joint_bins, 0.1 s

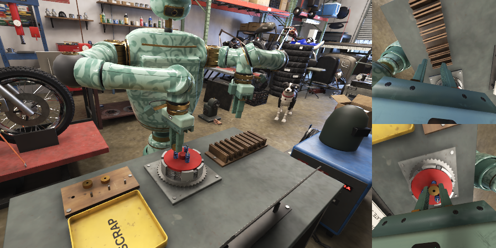R joints 95 29 -91 99 -126 106 115, 477 -104 977, 0 1 -100, -98 -20 0, 24. L joints 100 44 -86 117 -124 116 107, 416 171 1041, -1 1 -100, 95 -31 -1, 34. Torso joints 331. Base. Camera 951 -299 1304, -81 39 -43, 40 91 6

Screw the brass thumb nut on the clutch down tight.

123 128 134 128 121 134 168 1 128 128 128 128 128 128 128 79 128 128 128 128
